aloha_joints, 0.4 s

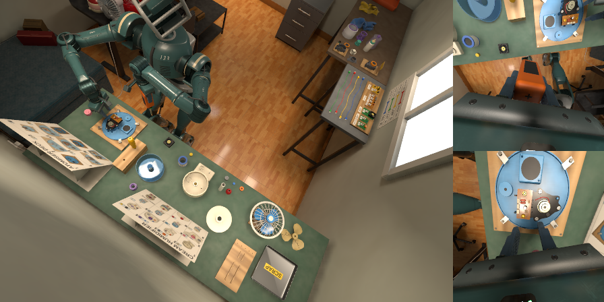R joints 78 41 -83 106 -95 86 -42, 431 -133 105, -3 11 -99, 96 29 0, 37. L joints 110 33 -76 119 -63 103 69, 313 94 318, 0 1 -100, -37 -93 -1, 42. Torso joints 382. Base. Camera 772 634 1273, -42 -6 -91, -51 84 18
[1.916, 0.580, -1.328, 2.085, -1.092, 1.797, 1.210, 0.38, 1.362, 0.719, -1.457, 1.858, -1.651, 1.507, -0.742, 0.34, 0.382, 0.000, 0.000, 0.000]

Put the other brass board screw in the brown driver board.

[1.905, 0.287, -1.437, 1.761, -1.211, 1.732, 0.880, 0.29, 1.265, 0.865, -1.348, 1.751, -1.454, 1.360, -0.964, 0.60, 0.383, 0.000, 0.000, 0.000]
